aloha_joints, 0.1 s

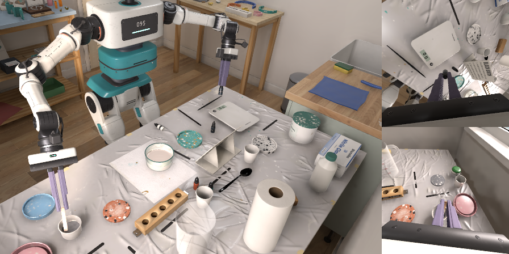R joints 57 66 -53 59 -115 46 11, 627 -666 136, 63 -26 -73, -33 -94 6, 9. L joints 65 62 -56 112 -93 80 -68, 482 225 185, 25 -34 -91, 86 -34 37, 14. Torso joints 338. Base. Camera 1276 -854 903, -54 60 -60, 70 71 8
[1.135, 1.085, -0.980, 1.953, -1.621, 1.393, -1.195, 0.11, 0.996, 1.157, -0.929, 1.027, -1.999, 0.808, 0.186, 0.07, 0.338, 0.000, 0.000, 0.000]

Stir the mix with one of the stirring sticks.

[1.136, 1.087, -0.979, 1.958, -1.620, 1.393, -1.191, 0.08, 0.990, 1.158, -0.938, 1.113, -2.070, 0.832, 0.297, 0.05, 0.338, 0.000, 0.000, 0.000]
